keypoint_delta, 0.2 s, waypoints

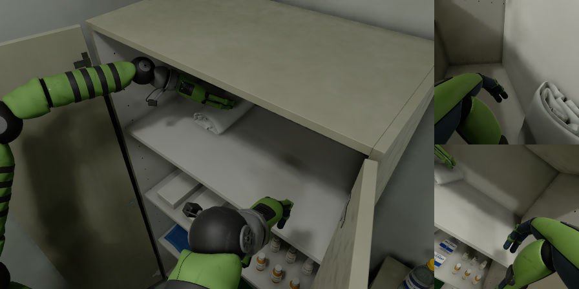R 73 565 325, 9 99 10, 65 -14 74, 90, tips 15 -11 143, 23 93 144, 6 94 143. L -27 586 859, 53 56 63, -77 0 64, 118, tips 15 27 141, 23 -110 144, 6 -110 144. Camera 1924, -2 68 73, 100 3 0

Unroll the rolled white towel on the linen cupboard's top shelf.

R501500500502499504496500497t500500500i500500500m500500500 L515525517t500496502i500503501m500502500
